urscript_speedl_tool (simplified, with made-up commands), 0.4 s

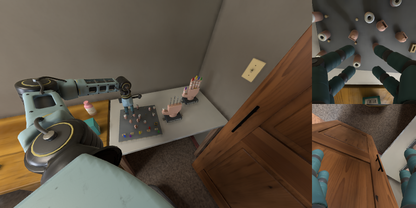R 365 47 67, 0 100 0, -78 0 63, 112, tips 19 -66 131, 19 66 131, -19 66 131, -19 -66 131. L -179 545 469, -1 100 0, 28 1 -96, 26, tips 19 22 131, 19 -21 131, -19 -21 131, -19 21 131. Base. Head 39 46. Camera 652, 0 71 70, 100 0 0

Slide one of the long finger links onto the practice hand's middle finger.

right: speedl(in_tool([0.000, 0.001, 0.000, 0.00, 0.00, 0.00]), a=5)
right: rq_move(0)
right: set_thumb([0.000, 0.000, 0.000])
right: set_index([0.000, 0.000, 0.000])
right: set_middle([0.000, 0.000, 0.000])
right: set_ring([0.000, 0.000, 0.000])
left: speedl(in_tool([-0.110, -0.031, 0.078, -0.01, -0.12, -0.02]), a=5)
left: rq_move(196)
left: set_thumb([0.000, 0.000, 0.000])
left: set_index([0.000, 0.000, 0.000])
left: set_middle([0.000, 0.000, 0.000])
left: set_ring([0.000, 0.000, 0.000])
set_base([0.000, 0.000, 0.000])
set_head([0.00, 0.00])
